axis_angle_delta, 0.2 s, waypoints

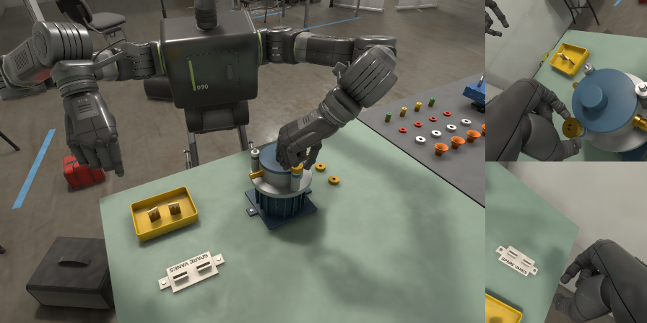R 565 -221 1048, 0 1 -100, 97 26 0, 7, tips 15 31 124, 15 63 125, 6 44 74, -10 40 66, -22 39 60. L 561 125 978, 0 1 -100, 19 98 1, 17, tips 15 -25 124, 15 -67 125, 7 -45 63, -10 -43 56, -22 -42 51. Base. Camera 1037 -51 1417, -76 10 -65, 17 98 -5

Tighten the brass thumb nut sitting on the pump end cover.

right position: -0.1 0.1 0.1; rotation: -0.90 -0.43 -0.02 0.1; gripper: 0.7; thumb: -0.1 0.0 0.0; index: 0.0 0.0 -0.1; middle: 0.0 -0.1 -0.1; ring: 0.0 0.0 0.0; little: 0.0 0.0 0.0
left position: -0.1 0.2 0.0; rotation: -0.02 0.00 1.00 29.2; gripper: 2.0; thumb: 0.1 0.1 0.0; index: 0.0 -0.2 0.0; middle: 0.0 0.1 0.0; ring: 0.0 0.0 0.0; little: 0.1 0.1 0.0
base: 0.0 0.0 0.0
